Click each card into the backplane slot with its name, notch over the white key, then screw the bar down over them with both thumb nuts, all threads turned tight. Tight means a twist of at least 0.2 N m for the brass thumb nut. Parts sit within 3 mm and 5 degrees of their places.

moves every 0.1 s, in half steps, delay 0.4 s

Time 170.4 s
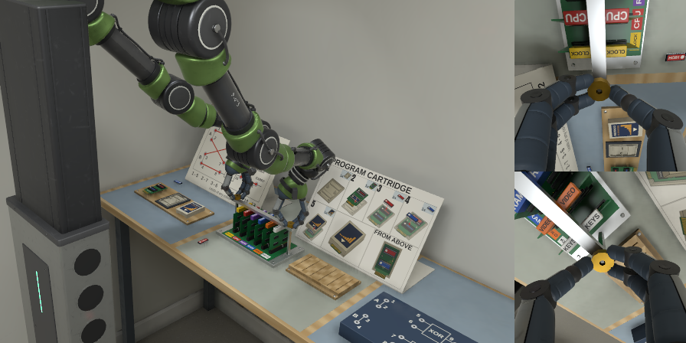C524 R537706623501600500600499510014t500484644i512516646m488515646e505620559 L494707666501600500420501441014t500517644i512484646m488488645e446611631

L505496489
hold
R499498492500508500500 Lt500477489m500512494
R499498492500518500500
R499498492500530500500
R499498492500538500500
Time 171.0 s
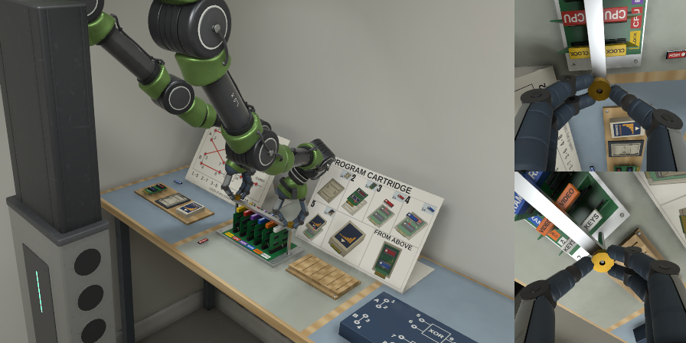C524 R537706623501600500600499509014t500484644i512516646m488515646e505621559 L494707666501600500419501442014t500517644i512484646m488488645e446611631

R497498492500542500500
R497500490500544502500m500485494
R497500490500540502500
R499498490500532502500
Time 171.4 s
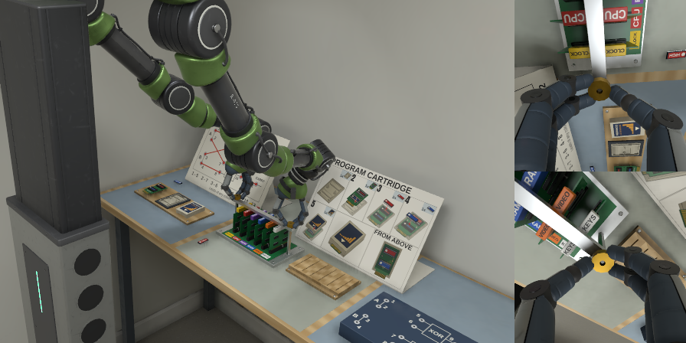C524 R537706623502600500600498499014t500484644i512516646m488516646e504621558 L494707666501600500419501442014t500517644i512484646m488488645e446611631

R497500490500522500500t500517493i500485494m500483493
hold
hold
hold
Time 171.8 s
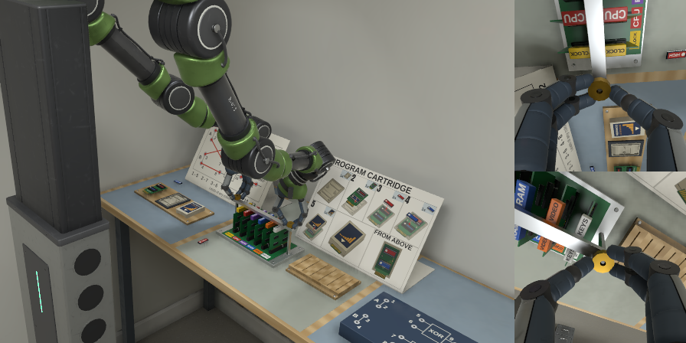C524 R537706623501600500598499478015t500484644i512516646m488517646e503624554 L494707666500600500419501442014t500517644i512485646m488488645e446611631

hold
R497500488498512500500
R497500488498524500500
R497500488500536500500
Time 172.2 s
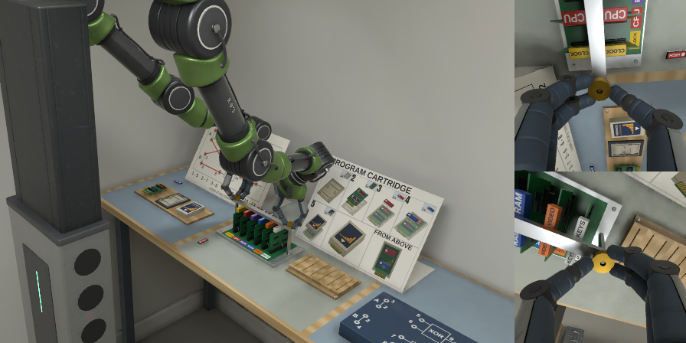C524 R537706623501600500596499472015t500484645i512516647m488517646e502625553 L494707666500600500419501442014t500517644i512485646m488488645e446611630

R497500488500544502500
R495500488500550502500 L505494489500502498500
R493500487498552502500t500516494i500489495m500481493 Lt500476489i500522490
R493500487498546500500
R491500487500536500500t500514494i500491495
